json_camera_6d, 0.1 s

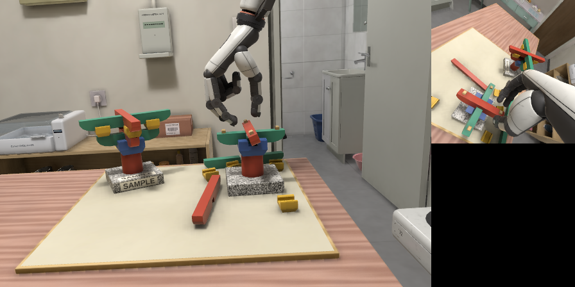R 63 -71 867, 33 92 22, -94 31 12, 33, tips 21 39 177, 34 93 178, 9 94 178, -14 57 93, -30 55 85. Base. Camera 324, -6 -97 -25
{"arm": {"position": [0.063, -0.071, 0.867], "rotation": [-0.043, 0.247, -0.968, -0.942, 0.312, 0.122], "gripper": 0.033, "thumb": [0.021, 0.039, 0.177], "index": [0.034, 0.093, 0.178], "middle": [0.009, 0.094, 0.178], "ring": [-0.014, 0.057, 0.093], "little": [-0.030, 0.055, 0.085]}, "base": [0.000, 0.000, 0.000]}

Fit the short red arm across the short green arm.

{"arm": {"position": [0.063, -0.067, 0.870], "rotation": [0.000, 0.244, -0.970, -0.940, 0.331, 0.083], "gripper": 0.033, "thumb": [0.021, 0.039, 0.177], "index": [0.034, 0.094, 0.178], "middle": [0.009, 0.094, 0.178], "ring": [-0.014, 0.057, 0.093], "little": [-0.030, 0.055, 0.084]}, "base": [0.000, 0.000, 0.000]}
